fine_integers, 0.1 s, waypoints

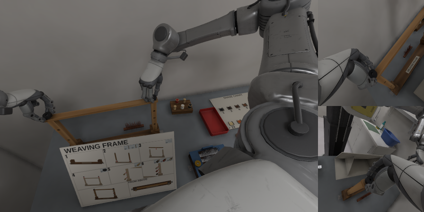R 488 -264 308, 0 0 -100, -36 93 0, 25, tips 15 30 134, 27 70 136, 7 72 136, -11 46 61. L 634 129 308, 0 0 -100, -74 67 0, 24, tips 15 -30 134, 25 -72 136, 5 -69 135, -11 -46 60. Base. Head -34 49. Camera 121 -45 735, 54 -37 -75, -56 -83 0
48770,-26444,30821,-5719,30858,-18,2487,1512,2972,13423,2746,7008,13553,735,7151,13572,-1070,4640,6060,63435,12893,30774,-12754,28643,31,2441,1523,-3017,13388,2522,-7215,13589,484,-6942,13506,-1087,-4649,5997,0,0,0,-5965,8508

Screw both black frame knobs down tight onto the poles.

48764,-26426,30981,-5630,30853,51,2311,1553,3103,13393,2696,6943,13527,788,7049,13469,-1069,4648,6062,63332,12777,30808,-12748,28680,51,2245,1561,-3135,13359,2505,-7139,13564,573,-6959,13479,-1082,-4501,6107,-3,13,4,-5911,8505
